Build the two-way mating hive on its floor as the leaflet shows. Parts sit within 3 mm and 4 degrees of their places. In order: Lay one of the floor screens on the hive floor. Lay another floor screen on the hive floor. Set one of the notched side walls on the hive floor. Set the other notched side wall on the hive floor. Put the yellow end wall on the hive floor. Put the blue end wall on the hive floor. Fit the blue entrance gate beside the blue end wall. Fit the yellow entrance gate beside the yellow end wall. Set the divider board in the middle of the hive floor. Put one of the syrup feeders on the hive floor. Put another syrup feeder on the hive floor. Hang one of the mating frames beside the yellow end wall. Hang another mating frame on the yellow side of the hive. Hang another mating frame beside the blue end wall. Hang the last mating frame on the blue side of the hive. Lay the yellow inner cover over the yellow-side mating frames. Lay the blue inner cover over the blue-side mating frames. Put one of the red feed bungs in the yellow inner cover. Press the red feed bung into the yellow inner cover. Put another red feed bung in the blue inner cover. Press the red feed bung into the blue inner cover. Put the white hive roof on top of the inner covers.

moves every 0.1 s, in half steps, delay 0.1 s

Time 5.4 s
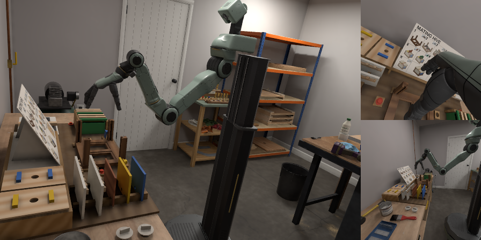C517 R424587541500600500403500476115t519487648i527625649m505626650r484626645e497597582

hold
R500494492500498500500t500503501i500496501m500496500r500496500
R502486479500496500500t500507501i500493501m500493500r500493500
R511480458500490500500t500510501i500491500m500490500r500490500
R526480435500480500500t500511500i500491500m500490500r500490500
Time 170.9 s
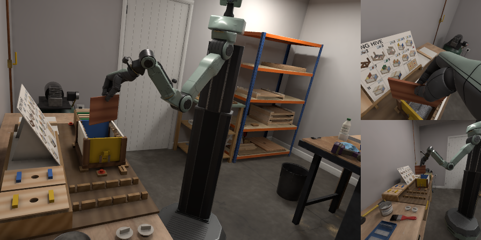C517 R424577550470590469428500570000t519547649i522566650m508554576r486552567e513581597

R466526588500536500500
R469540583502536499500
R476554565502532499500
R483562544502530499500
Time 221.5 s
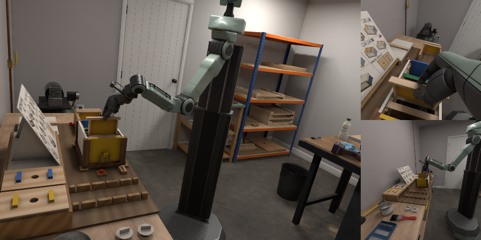C517 R421608563461591484460498592003t520541648i521572650m508554576r487552567e518587602

R500574500
R501558502
R500540500
R502526499
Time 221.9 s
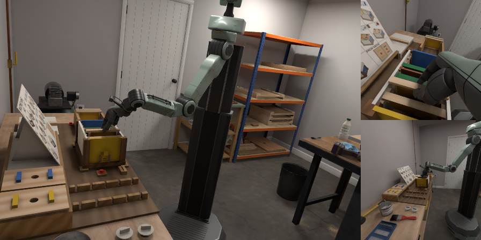C517 R421623563461591485460498592003t520541648i521572650m508554576r487552567e520589604

R502518499
R500510500
hold
hold
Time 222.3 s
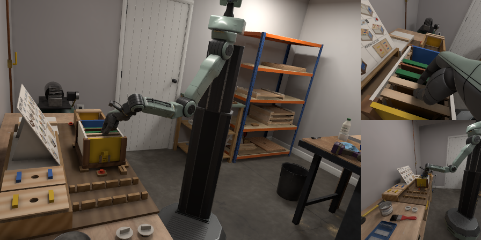C517 R421628563461591484460498592003t520541648i521572650m508554576r487552567e521590605

hold
Rt501509498i501490497
Rt500501500i500499500
Rt500499500i500501500
hold
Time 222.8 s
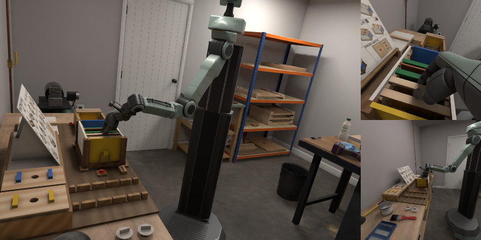C517 R421628563461591484460498592004t520540649i521573651m508554576r487552567e521590605

Rt500499500i500501500
Rt500498500i500501500
Rt500494500i500505500m500500501r500500501
Rt499493500i499506499m500499506r500498505
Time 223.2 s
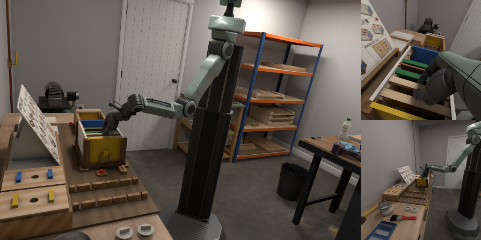C517 R421628563461591484460498592005t520540649i521574651m508554576r487552567e521590605

Rt499492500i499507499m500499505r500498506
Rt498491501m500499509r500499506
Rt498491501i498507501r500499507
Rt498490502i498507502m500500506r500499506
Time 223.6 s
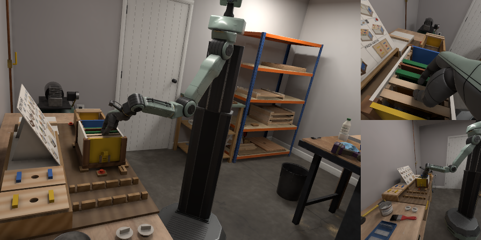C517 R421628563461591484460499592006t521538647i521575648m508552583r487550573e521590605

Rt498489502i498508502r500499504
Rt498488502i498509502m500500502
Rt498488502
R502500499t498487502i498510502m500500501r500500501
R502492499502502499500t498486503i498511503
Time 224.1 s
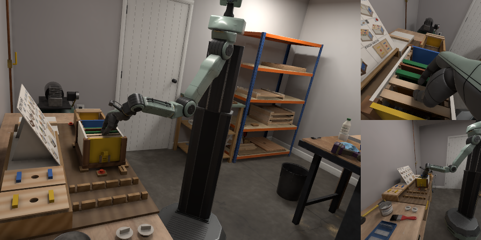C517 R421628563461591484460499592006t520538647i521575649m508552589r487549579e521590605

R502482499t499494501i499506501
R500472500500500500500t499504499i500497499m500500499r500500499
R494466510t499501500i500498500m500501500r500499500
R485468529t500502500i500498500
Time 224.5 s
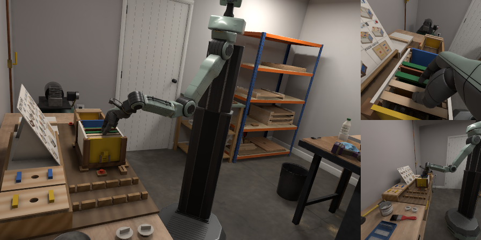C517 R421624563461591485460498592013t519533648i520579650m508552589r487549580e520589604

R475472552
R463476576
R456482591r500501500
R455488595
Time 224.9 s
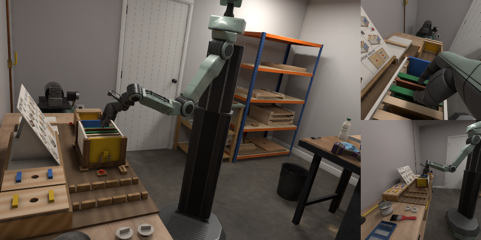C517 R416617574461591485460498592011t519535648i521577650m508553589r487548580e518590609

R454492598
R455494599
R456498599
R456500599
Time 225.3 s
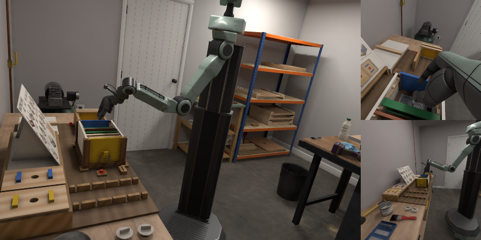C517 R405615595461591484460499592011t519535648i521577650m508553589r487549580e515592618

R456500599
R456502599
R456504597
R456506597498500501500
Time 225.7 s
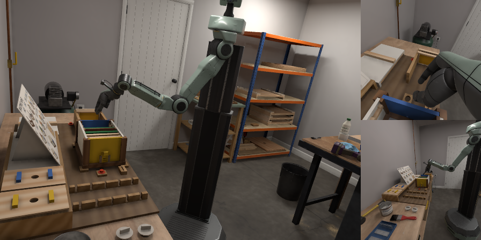C517 R395616617461591484460499592011t519535648i521577650m508553589r487549580e511592627

R456508599
R456510599
R456512597
R456514597
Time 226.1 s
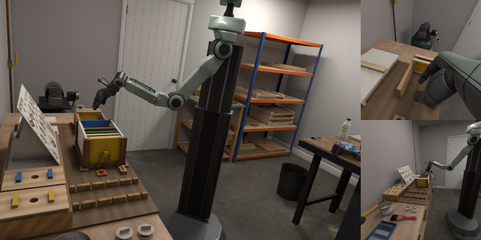C517 R385618639461591483460500592011t519535648i521577650m508553589r487549580e505590636

R456516597
R458518596501502502500
R457522595
R457528595500502500500
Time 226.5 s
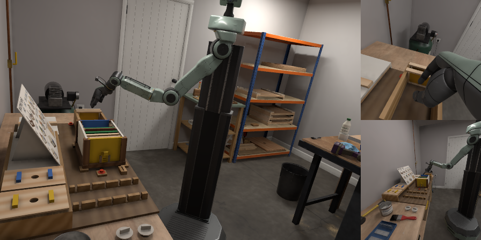C517 R375621661461591483460500592011t519535648i521577650m508553589r487549580e498585645

R460530588
R468532571
R478530548
R489528522
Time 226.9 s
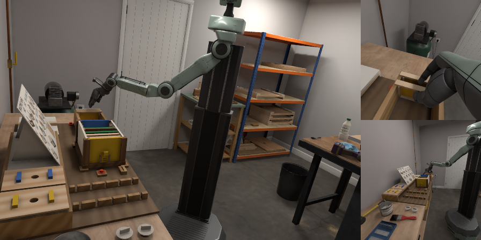C517 R366628680462591483461501592011t519535648i521577650m508553589r487549580e490577653

R495520505501500502500
R500510500
hold
hold
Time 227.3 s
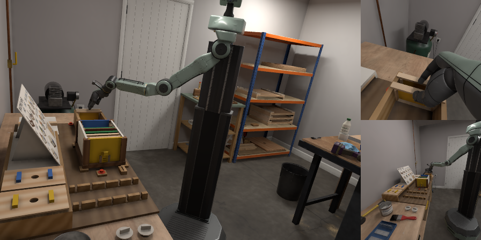C517 R365632683461591483461500592011t519535648i521577650m508553589r487549580e488575655

R499514498
R499528498
R502532499
R502526499498500499500
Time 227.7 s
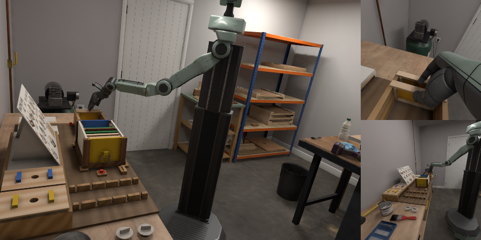C517 R365636683461591483461500592011t519535648i521577650m508553589r487549580e487575655

R501516502
hold
hold
Rt500501500i500499500
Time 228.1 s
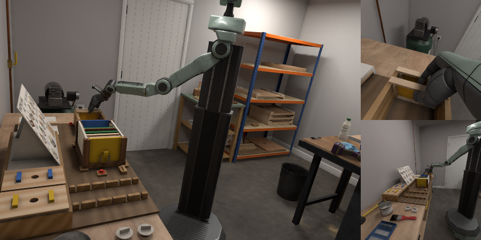C517 R365639683462591482461501592011t519535648i521577650m508553589r487549580e486574655

Rt500504500i500496500
hold
Rt500504500i500495500
Rt500504500i500495500
Rt500502499i500497499
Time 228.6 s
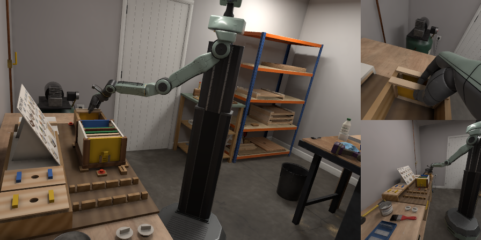C517 R365639683462591482461501592006t519538649i521574650m508553589r487549580e486574655

Rt501509497i502491497m500499497r500500497
Rt502515495i503485494m500499496r500500496
Rt502517495i503484495
Ri502484495m500500496r500500497
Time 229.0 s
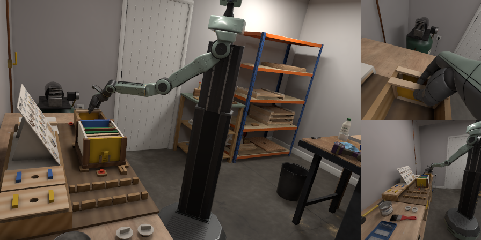C517 R365639683462591482461501592003t520540648i522572650m508552587r487549577e486574655

Rt502517495m500500496r500500497
Ri502484494m500500496r500500497
Rm500500496r500500497
R502496499m500500496r500501497
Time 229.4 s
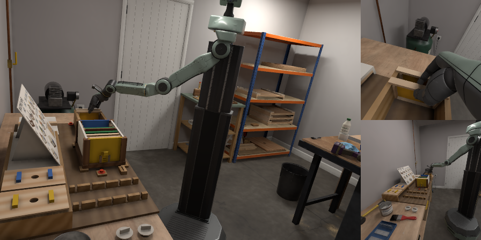C517 R365639683462591482461501592003t519540648i521571650m508552582r487549573e486574655

R502480499
R500462500m500501497r500501497
R500450500
R500444500
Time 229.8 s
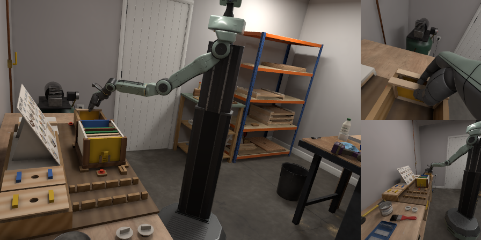C517 R365635683462591482461501592003t519540648i521571650m508553578r487550570e487575655

R500442500m500501499r500501498
R500442500500498500500
R502444499
R501444498
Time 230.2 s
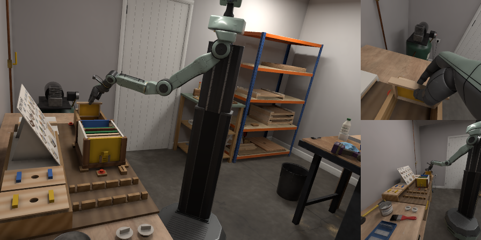C517 R365622683462591482460501592003t519540648i521571650m509554576r487551567e488575655

R504452491
R507460479
R518464454
R529464430
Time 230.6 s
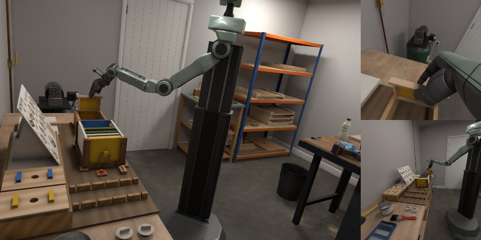C517 R366612681462591482460501592004t519540648i521571650m509554576r487551567e488576654

R537466413
R541470406
R542472402
R542476402
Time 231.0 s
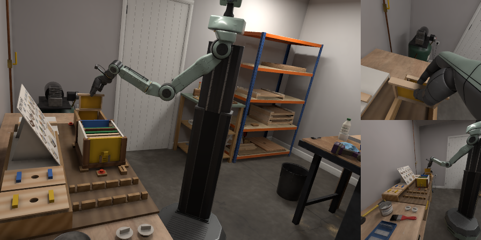C517 R373604663461590482460501592004t519540648i521571650m509554576r487551567e493581646

R542480402
R542480402
R543482399
R543484399
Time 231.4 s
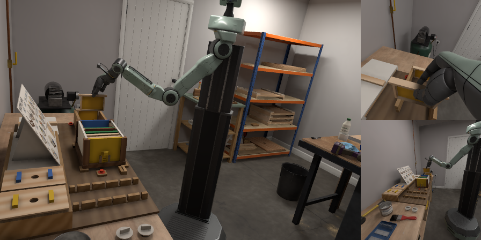C517 R383599642461590482460501592004t519540648i521571650m509554576r487551567e499585636

R544488401
R544490401
R543494399
R542498402
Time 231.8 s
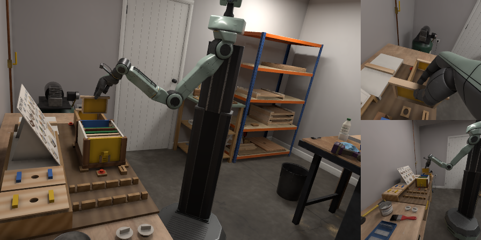C517 R393596620461590482460501592004t519540648i521571650m509554576r487551567e503587626

R538506413500502500500
R531514430
R519522455
R507522481
